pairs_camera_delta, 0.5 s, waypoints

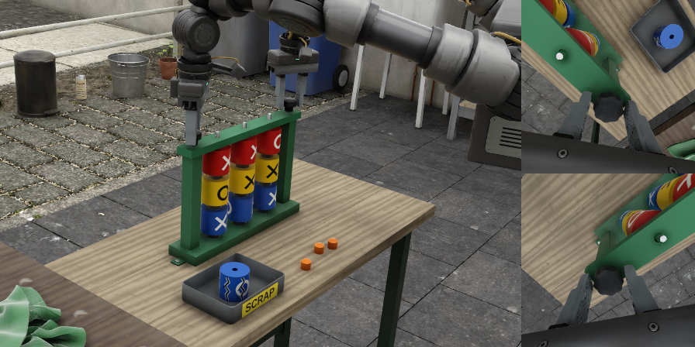R 68 -168 1722, -6 92 38, -88 13 -45, 40. L -136 -78 1477, -6 92 38, -6 38 -92, 41. Base. Camera 783, 6 -92 -38

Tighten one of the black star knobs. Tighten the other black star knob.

R: position x=+0 y=+1 z=+0 rotation rx=-0.4 ry=+5.5 rz=+2.3 grip=-22 | L: position x=+0 y=+0 z=+0 rotation rx=-0.4 ry=+5.5 rz=+2.3 grip=-23 | base forward=+0 left=+0 turn_left=+0.0
